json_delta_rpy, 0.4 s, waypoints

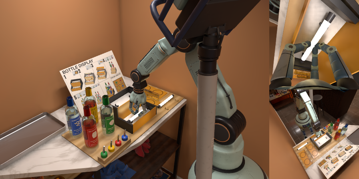R 449 63 55, 8 1 -100, 98 19 8, 6, tips 0 -18 146, 5 6 146, -4 6 146. Base. Camera -332 705 806, 67 -54 -51, -63 -78 -1

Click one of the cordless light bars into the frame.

{"arm": {"position": {"x": 0.5, "y": 0.0, "z": -18.0}, "rotation": {"roll": 0.0, "pitch": -0.1, "yaw": 0.0}, "grip": 0.28, "thumb": {"thumb_x": 0.0, "thumb_y": 32.3, "thumb_z": -20.9}, "index": {"index_x": -35.2, "index_y": -23.6, "index_z": -39.1}, "middle": {"middle_x": 35.7, "middle_y": -23.8, "middle_z": -40.1}}, "base": {"forward": -0.2, "left": -0.2, "turn_left": 0.0}}
